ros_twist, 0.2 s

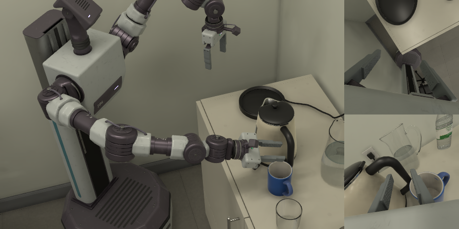R 837 14 138, 77 59 -26, 54 -81 -23, 43. L 463 261 233, 0 0 -100, 0 -100 0, 104. Camera 1244 -1101 1444, -43 58 -69, 85 52 -9

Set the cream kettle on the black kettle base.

right_twist: {linear: {x: 0.074, y: 0.052, z: -0.028}, angular: {x: 0.04, y: 0.02, z: 0.04}}
right_gripper: {position: 0.043}
left_twist: {linear: {x: 0.000, y: 0.000, z: 0.000}, angular: {x: 0.00, y: 0.00, z: 0.00}}
left_gripper: {position: 0.104}
